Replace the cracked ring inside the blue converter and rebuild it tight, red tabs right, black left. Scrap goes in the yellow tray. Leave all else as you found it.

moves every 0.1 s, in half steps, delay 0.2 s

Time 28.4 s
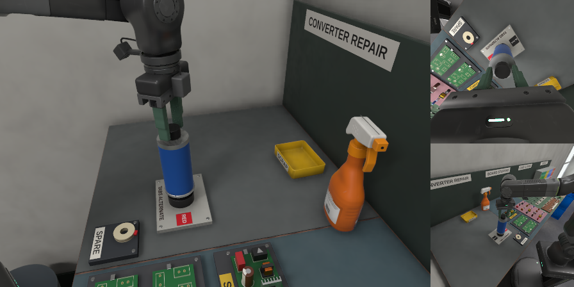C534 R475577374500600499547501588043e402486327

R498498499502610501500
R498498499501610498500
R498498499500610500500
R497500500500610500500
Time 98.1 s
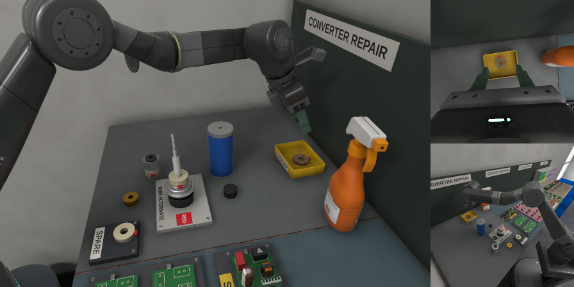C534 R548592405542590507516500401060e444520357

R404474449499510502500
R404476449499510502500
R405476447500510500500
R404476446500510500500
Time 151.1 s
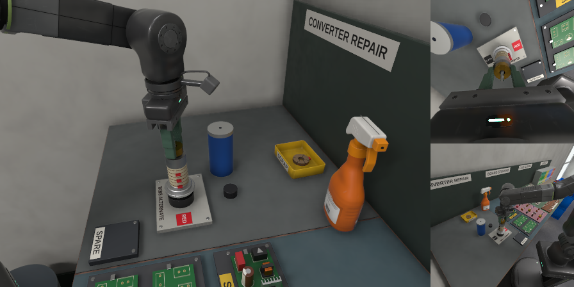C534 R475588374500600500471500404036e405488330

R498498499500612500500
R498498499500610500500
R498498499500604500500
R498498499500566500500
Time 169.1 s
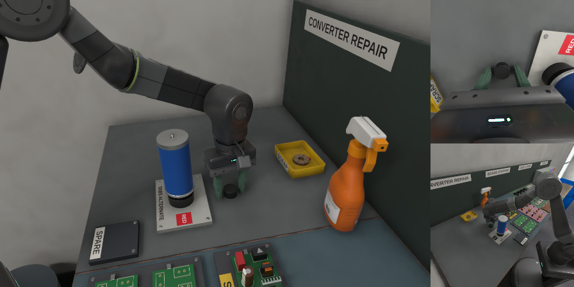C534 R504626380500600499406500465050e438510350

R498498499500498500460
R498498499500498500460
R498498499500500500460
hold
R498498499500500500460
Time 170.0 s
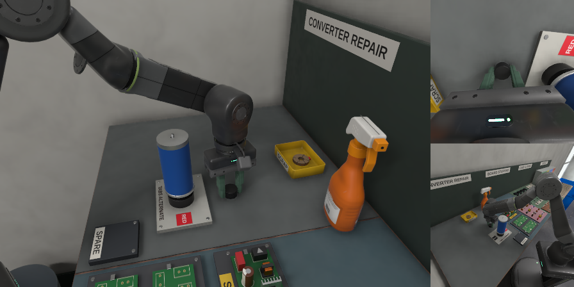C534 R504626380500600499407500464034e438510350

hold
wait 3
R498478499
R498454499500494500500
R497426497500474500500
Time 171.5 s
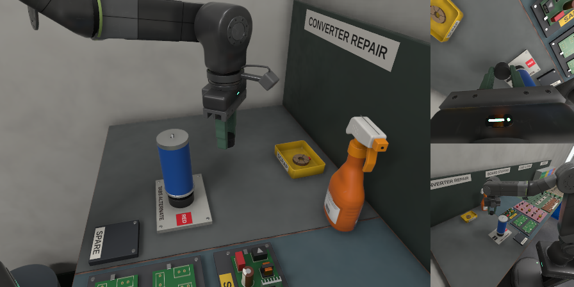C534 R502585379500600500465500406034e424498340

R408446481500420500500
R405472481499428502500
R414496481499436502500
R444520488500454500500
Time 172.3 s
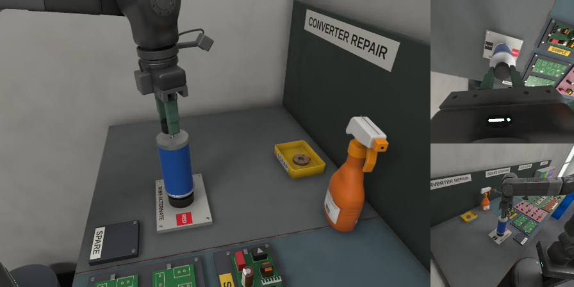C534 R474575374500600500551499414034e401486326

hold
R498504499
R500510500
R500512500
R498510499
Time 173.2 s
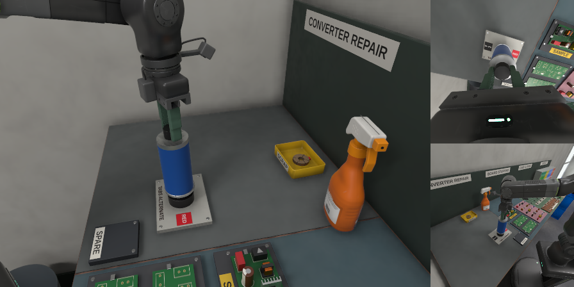C534 R475578374500600500552500415034e402486327

R498500499503594500500
R498500499500612500500
R498500499500612500500
R498500499500610500500
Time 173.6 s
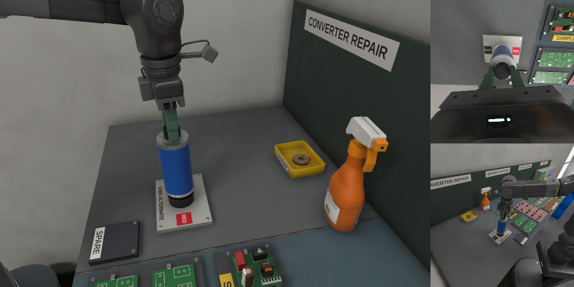C534 R475578374500600500510500401034e402486327

R498500499500610500500
R498500499501612498500
R500500497501612498500
R500500497501612498500
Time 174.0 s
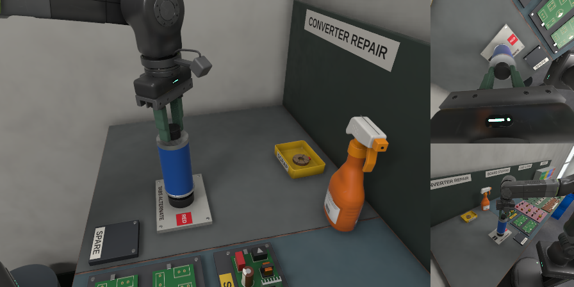C534 R475578374500600500434500425034e402486327

R498500496501612498500
R498500496501612498500
R498500496501612498500
R498500496500612500500
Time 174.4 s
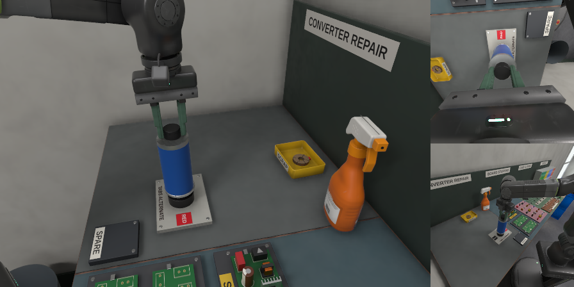C534 R475578374500600500401500489034e402486327

R498500496500612500500
R498500496500612500500
R495500496500612500500
R495500496498612499500
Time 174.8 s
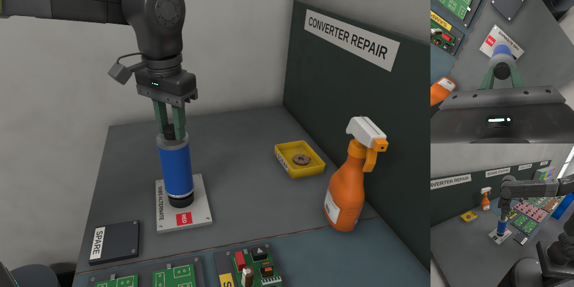C534 R475578374500600500432500574034e402486327

R495500496500610500500
R495500496500610500500
R495500496500612500500
R495500496500612500500
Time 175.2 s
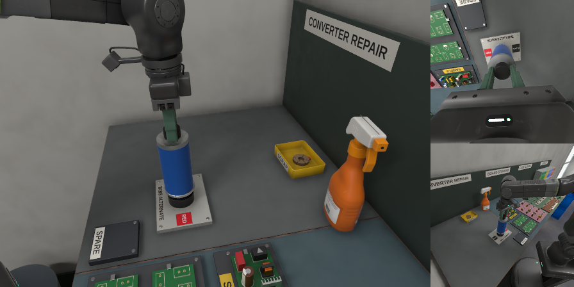C534 R475578374500600500508500600034e402486327

R495500496500612500500
R497500497500612500500
R496500499500612500500
R496500499500612500500
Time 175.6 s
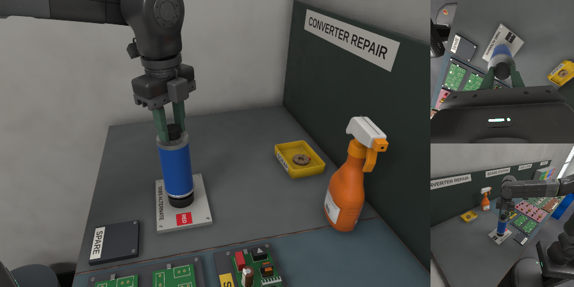C534 R475578374500600500573500568034e402486327

R496500499500612500500
R496500499500612500500
R496500499500604500500
R497500500500564500500
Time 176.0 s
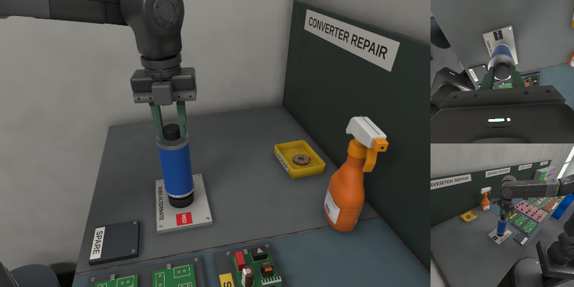C534 R475578374500600500600500492034e402486327

R497500500500522500500
R498500499500504500500
hold
R497500500500500500510
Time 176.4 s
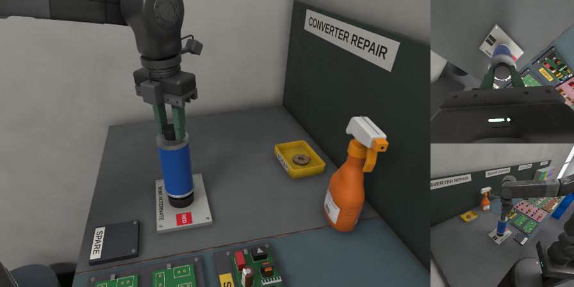C534 R475578374500600500584500445034e402486327

hold
hold
R498500499
R498500499500492500500
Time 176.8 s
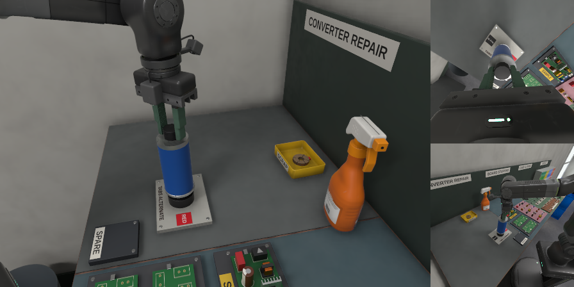C534 R475579374500600500583500445044e402486327

R498498499500454500500
R498498499500412500500
R498498499500392500500
R498498499500390500500
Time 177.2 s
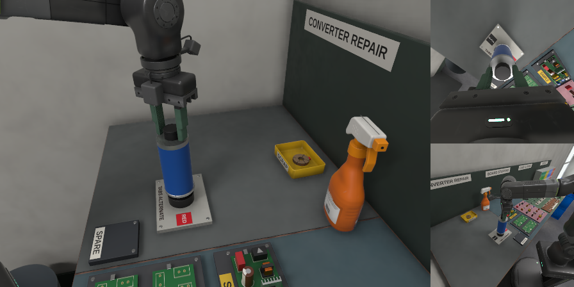C534 R475579374500600500591500457044e402486327

R498498499500388500500
R498498499500388500500
R498498499500388500500
R498500499500388500500
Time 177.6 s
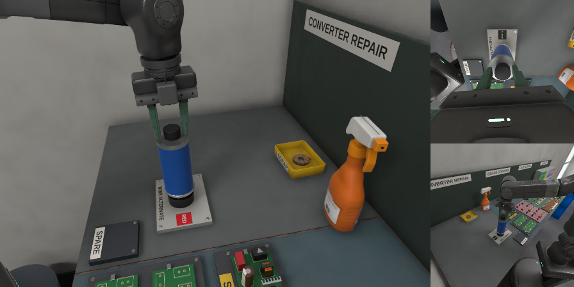C534 R475579374500600500593500537044e402486327

R498500499500390500500
R500498497500390500500
R500498497500388500500
R498498499500388500500
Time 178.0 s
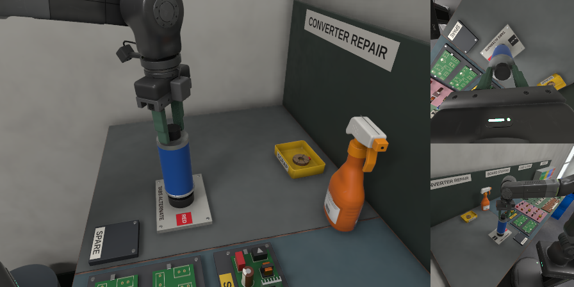C534 R475579374500600500526500597044e402486327

R497500500500388500500
R498500499500388500500
R498498499500388500500
R498498499500390500500
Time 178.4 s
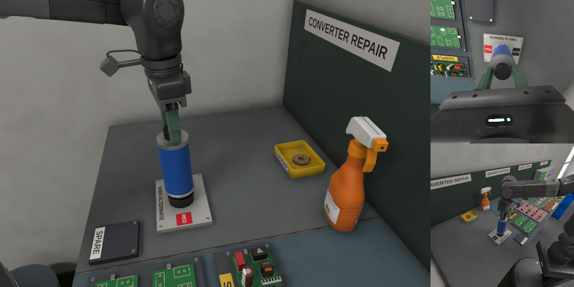C534 R475579374500600500454500589044e402486327

R498498499498390499500
R498500499498388499500
R497500500500388500500
R498498499500388500500
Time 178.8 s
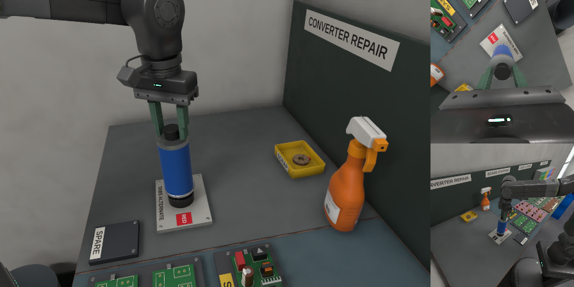C534 R475579374500600500404500526044e402486327

R498498499500388500500
R498498499500388500500
R498500499500390500500
R498500499500390500500
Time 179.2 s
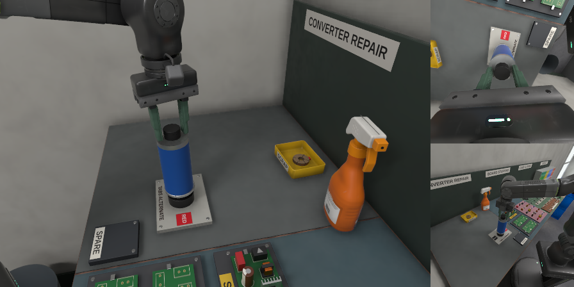C534 R475579374500600500416500446044e402486327

R498498499500388500500
R498498499500388500500
R498498499501388498500
R498500499501396498500
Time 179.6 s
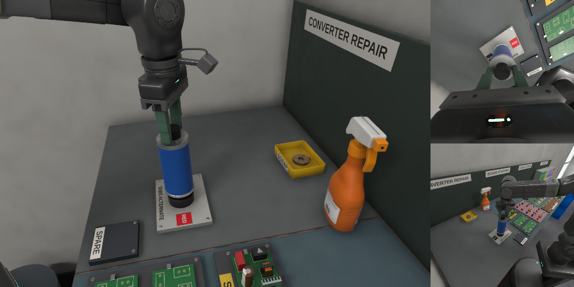C534 R475579374500600500484500401044e402486327

R498498499500436500500
R498498499500476500500
hold
R498500499500500500460
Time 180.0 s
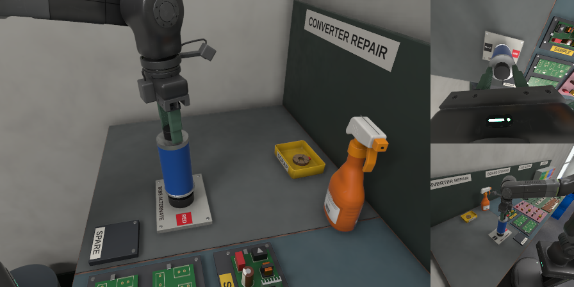C534 R475579374500600500550500414044e402486327

R498500499500502500460
R498498499500502500460
R497498497500500500466
R498498499500506500500
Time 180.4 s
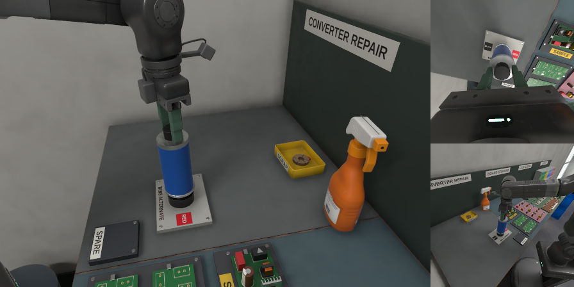C534 R475579374500600500552500414034e402486327

R498498499500544500500
R498498499500582500500
R498498499500600500500
R497498497500604500500
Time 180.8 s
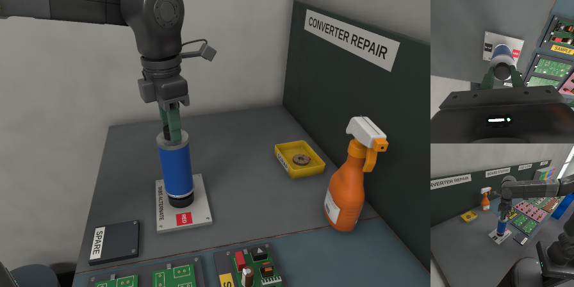C534 R475579374500600500540500408034e402486327

R497498497500604500500
R497498497500604500500
R497498497500604500500
R497498497500604500500
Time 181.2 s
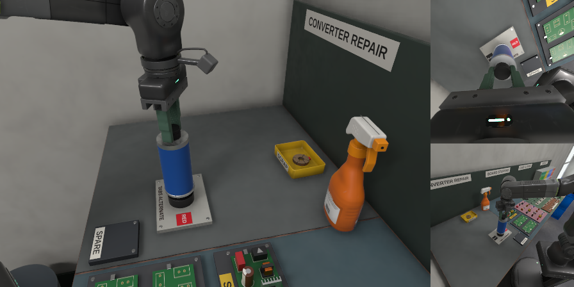C534 R475579374500600500466500406034e402486327

R497498497500604500500
R497498497500604500500
R497498497500604500500
R497498497500604500500
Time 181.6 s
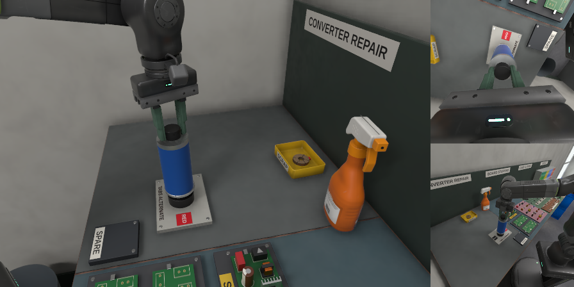C534 R475579374500600500406500466034e402486327

R497498497500604500500
R497498497500604500500
R497498497500604500500
R497498497500604500500
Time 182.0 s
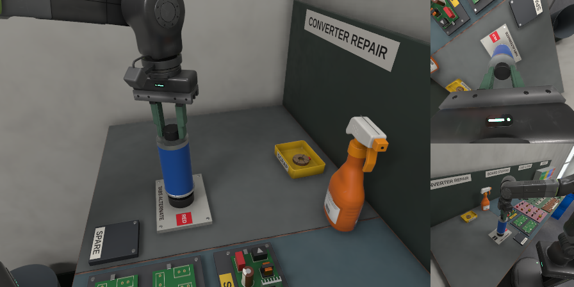C534 R475579374500600500406500533034e402486327

R497498497500604500500
R497498497500604500500
R497498497500604500500
R497498497500606500500
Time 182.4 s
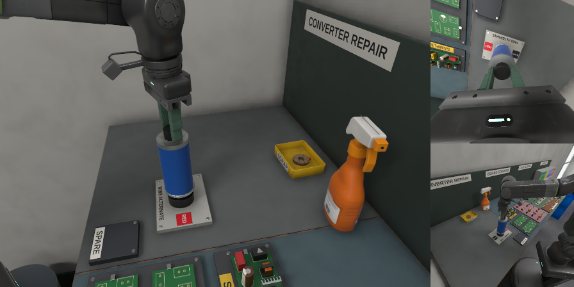C534 R475579374500600500456500590034e402486327

R497498497500606500500
R497498497500604500500
R497498497500604500500
R497498497500604500500
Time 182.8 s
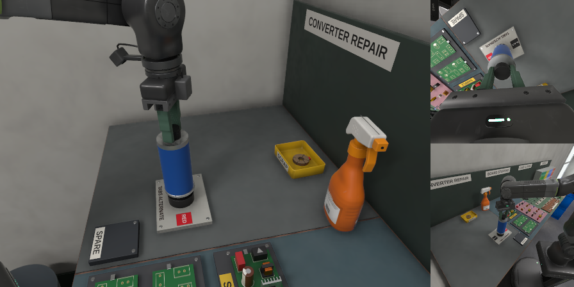C534 R475579374500600500532500595034e402486327

R497498497500604500500
R497498497500604500500
R497498497500604500500
R497498497500604500500
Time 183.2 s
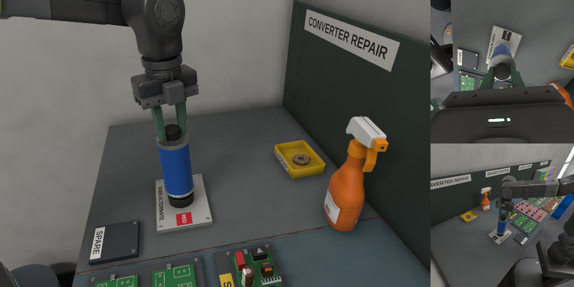C534 R475579374500600500589500545034e402486327

R497498497500604500500
R497498497500596500500
R497498497500560500500
R497498497500522500500
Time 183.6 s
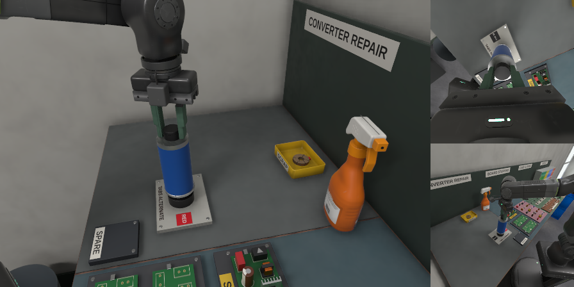C534 R475579374500600500595500470034e402486327

hold
hold
R498498499500500500510
R498498499500500500509
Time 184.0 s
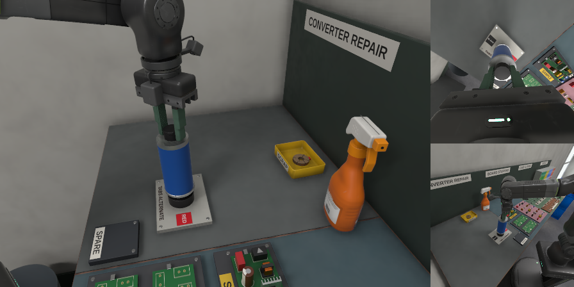C534 R475579374500600500584500445034e402486327

hold
hold
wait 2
R498498499500492500500
R498498499500454500500
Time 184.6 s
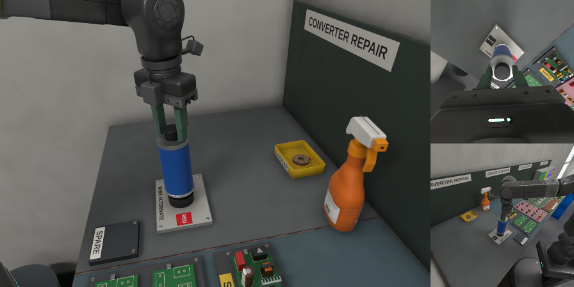C534 R475579374500600500584500445044e402486327

R497500497500412500500
R497500497500392500500
R498498499500388500500
R500498500500388500500
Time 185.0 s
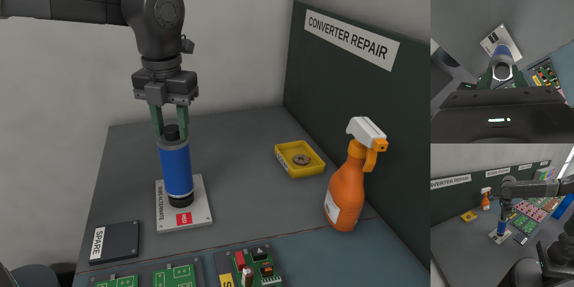C534 R475579374500600500599500486043e402486327

R498500499500390500500
R498500499500390500500
R498498499500388500500
R497498500500388500500
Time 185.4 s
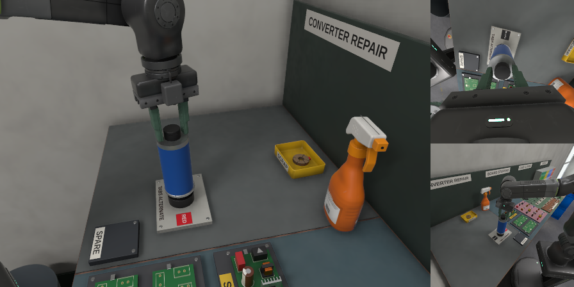C534 R475579374500600500583500555043e402486327

R497498500500388500500
R498498499500388500500
R498498499500388500500
R498500499500390500500
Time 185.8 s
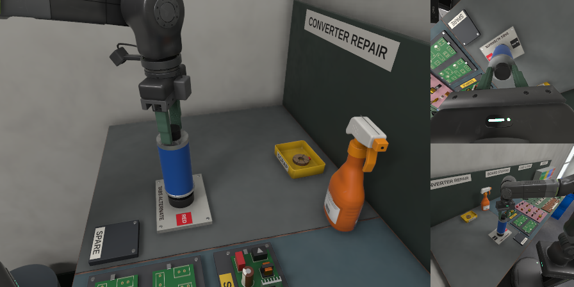C534 R475579374500600500504500600043e402486327

R498500499500390500500
R498500499500388500500
R498498499500388500500
R498498499500388500500
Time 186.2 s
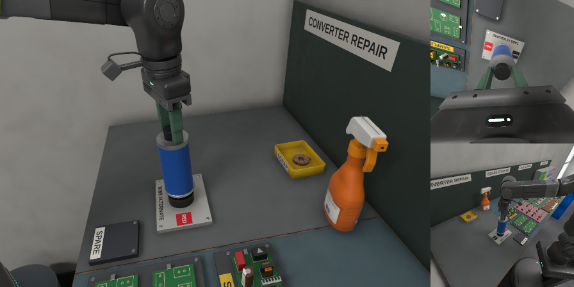C534 R475579374500600500437500578043e402486327

R498498499500388500500
R498500499500388500500
R498500499500390500500
R498498499500390500500
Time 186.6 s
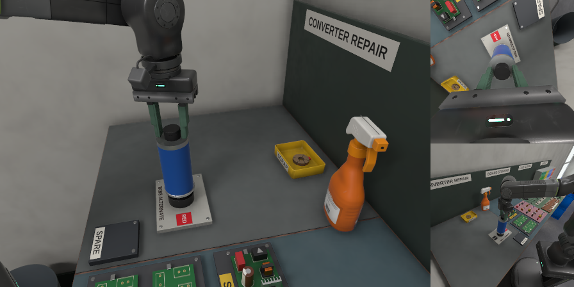C534 R475579374500600500400500505043e402486327

R498498499501388498500
R498498499501388498500
R498498499500388500500
R498498499500388500500
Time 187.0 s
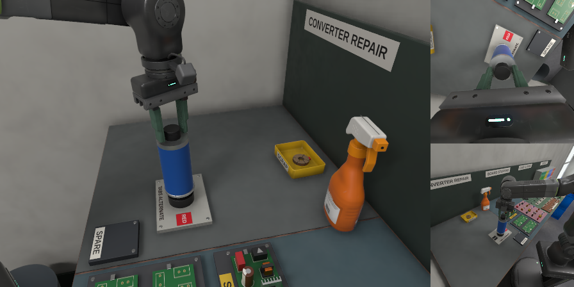C534 R475579374500600500429500430043e402486327

R498500499500388500500
R498500499500390500500
R498500499500396500500
R498498499501434498500
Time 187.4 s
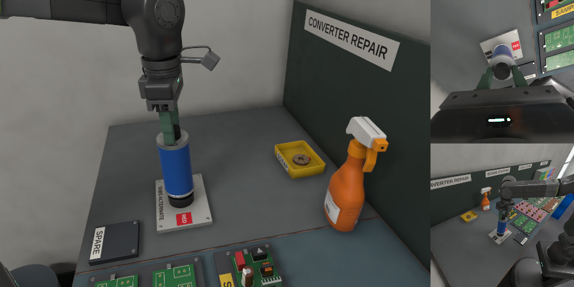C534 R475579374500600500515500401043e402486327

hold
hold
R497500500500500500460
R497500500500500500460
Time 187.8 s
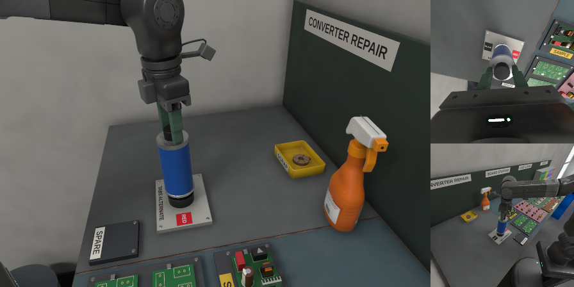C534 R475579374500600500552500415043e402486327

R498498499500500500460
hold
R498498499500500500465
hold
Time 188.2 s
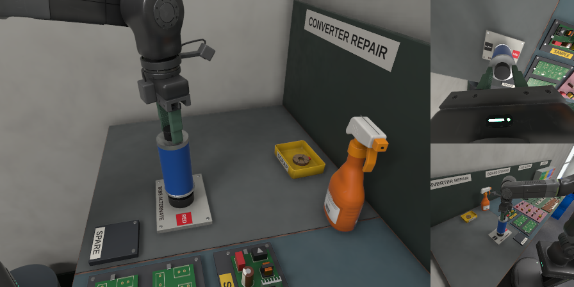C534 R475579374500600500552500415035e402486327

R498498499500508500500
R498498499500544500500
R498498499500582500500
R498498499500600500500
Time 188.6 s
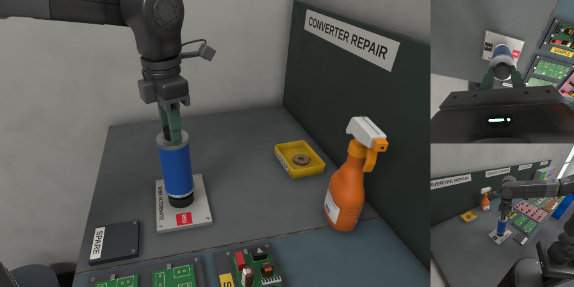C534 R475579374500600500547500411034e402486327

R498498499500604500500
R500498497500604500500
R500498497500604500500
R500498497500604500500
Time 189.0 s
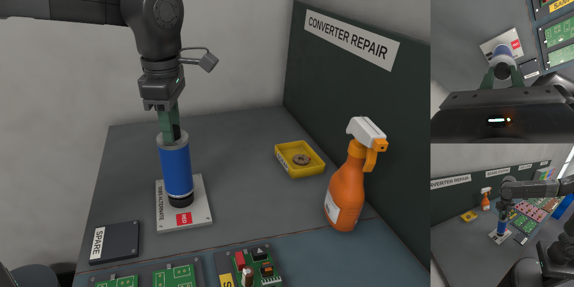C534 R475579374500600500475500403034e402486327

R498498496500604500500
R498498496500604500500
R498498496500604500500
R498498496500604500500
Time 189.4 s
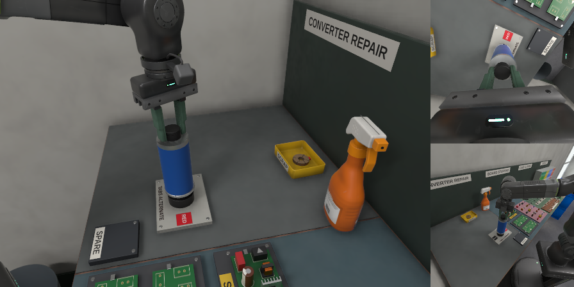C534 R475579374500600500414500449034e402486327

R498498496500604500500
R498498496500604500500
R498498496500604500500
R497498497500604500500
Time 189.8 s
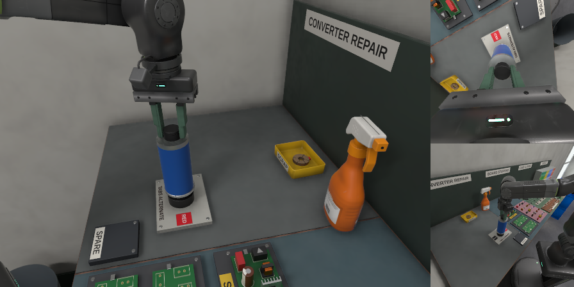C534 R475579374500600500403500523034e402486327

R497498497501604498500
R497498497501604498500
R497498497500604500500
R497498497500604500500
